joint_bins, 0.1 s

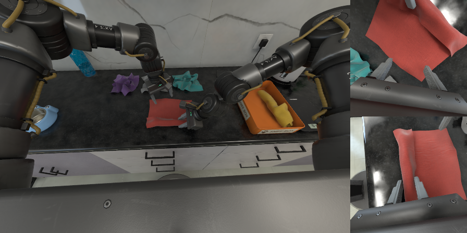R joints 103 24 -126 131 -27 -25 88, 417 -50 23, 19 52 -83, 97 -1 22, 31. L joints 107 6 -116 88 -59 18 18, 551 36 61, 1 -13 -99, -40 91 -13, 83. Torso joints 685. Base. Head -3 56. Camera 121 -4 519, 56 -3 -83, -5 -100 0

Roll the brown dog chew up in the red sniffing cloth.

128 128 128 128 128 128 128 71 127 136 133 139 128 121 145 184 128 128 128 128 128 128
